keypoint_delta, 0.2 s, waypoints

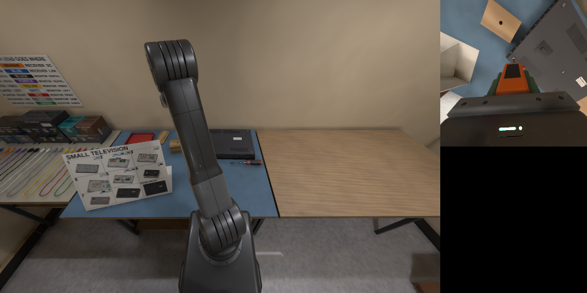R -182 552 663, -1 100 0, 69 0 72, 42. Base. Head 0 45. Camera 757, 0 71 71, 100 0 0

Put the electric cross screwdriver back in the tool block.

R500501500507500507492500494
